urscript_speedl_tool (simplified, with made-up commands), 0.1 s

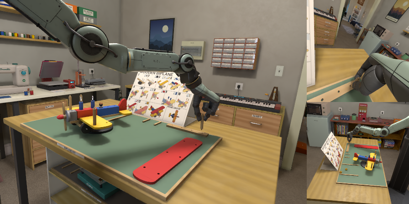R 227 237 803, -1 99 14, 99 -1 11, 0, tips 19 42 148, 22 67 150, 8 53 76, -14 50 68. Base. Camera 332, 1 22 98, 100 -5 0

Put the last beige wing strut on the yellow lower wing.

speedl(in_tool([0.004, -0.093, -0.095, 0.06, -0.01, 0.10]), a=5)
rq_move(255)
set_thumb([0.000, 0.000, 0.000])
set_index([0.000, 0.000, 0.000])
set_middle([0.000, 0.000, 0.000])
set_ring([0.000, 0.000, 0.000])
set_base([0.000, 0.000, 0.00])
